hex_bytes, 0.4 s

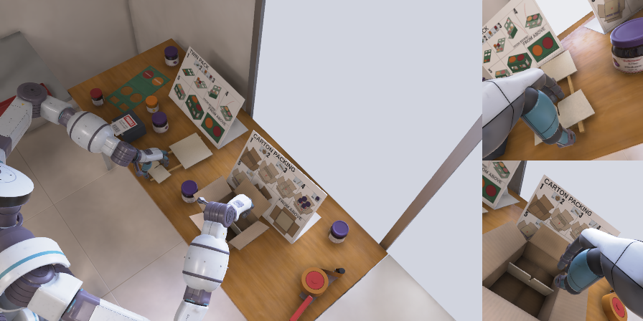R 63 1634 782, 3 100 3, 72 -4 69, 16, tips 21 40 154, 30 76 154, 6 77 154. L -310 1800 1087, 0 100 1, -73 1 -68, 82, tips 21 -7 153, 30 -109 155, 6 -109 154. Base. Camera 1828, 4 84 54, 100 -5 0

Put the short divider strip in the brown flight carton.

800800800800800800DCF80080080080080080080080080080180282D80080080050A800800800800800800800800800800800800
